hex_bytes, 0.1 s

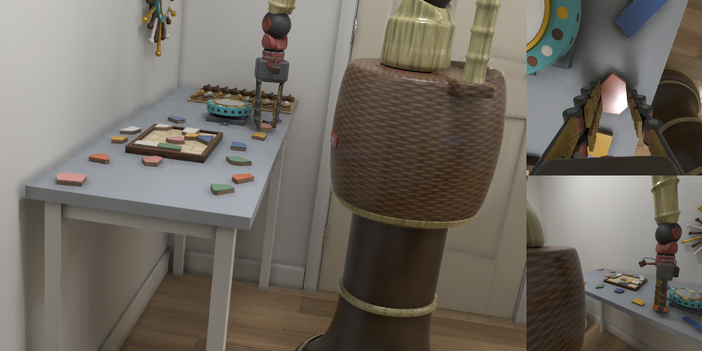R 52 425 1865, 0 100 -1, 99 0 14, 35. Base. Camera 457, 3 30 95, 99 -10 0

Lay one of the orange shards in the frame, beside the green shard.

7CF7E77B27F47F478DC1B800800800
